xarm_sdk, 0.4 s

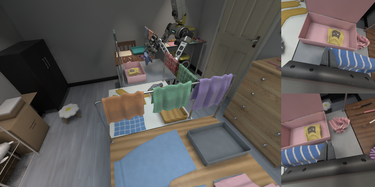R 451 -103 1016, 67 -1 -74, -1 -100 0, 2. L 453 100 1016, 67 -1 -75, -1 -100 0, 2. Base. Camera 802 1453 1583, -12 -76 -64, -98 21 -6
right.set_servo_cartesian([450.8, -102.8, 1016.4, -179.9, -41.9, -0.9])
right.set_gripper_position(14)
left.set_servo_cartesian([452.8, 100.0, 1016.5, 179.8, -41.8, -0.4])
left.set_gripper_position(18)
base.move(0.0, 0.0, 0.0)

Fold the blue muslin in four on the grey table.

right.set_servo_cartesian([467.4, -103.2, 994.0, -180.1, -39.1, -0.6])
right.set_gripper_position(22)
left.set_servo_cartesian([469.0, 100.4, 993.8, 179.9, -38.3, -0.5])
left.set_gripper_position(23)
base.move(0.1, 0.0, 0.0)
